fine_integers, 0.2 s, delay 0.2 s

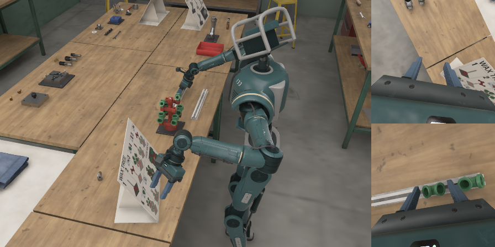R 520 -475 45, 47 -1 -88, -5 -100 -1, 69. L 342 644 335, 34 37 -86, 75 -66 0, 54. Base. Camera 79 1483 1283, 16 -79 -60, -98 -20 1
51982,-47461,4471,30485,-792,7550,6877,34185,64415,33517,-25932,-11706,-7040,5435,0,0,0

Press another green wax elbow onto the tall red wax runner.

52005,-47408,4010,30470,-787,7566,6877,34164,64427,33532,-25933,-11709,-7050,5435,-6,-17,2
